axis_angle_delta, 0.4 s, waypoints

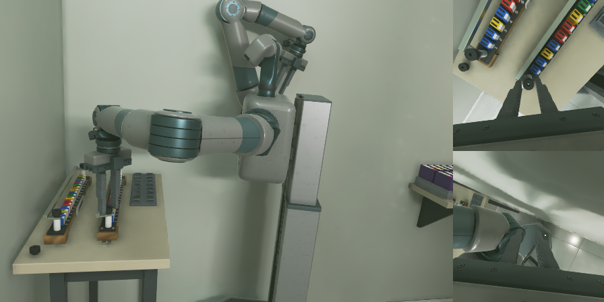R -7 -303 416, 33 -6 -94, -83 -50 -26, 30. L 486 384 95, 0 1 -100, -50 -87 0, 32. Base. Camera 106 1353 545, 5 -97 -25, -99 -8 9

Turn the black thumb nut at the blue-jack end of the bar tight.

right position: 0.0 0.0 0.0
left position: 0.0 0.0 0.0; rotation: 0.00 -0.01 1.00 62.5; gripper: 3.2
base: 0.0 0.0 0.0
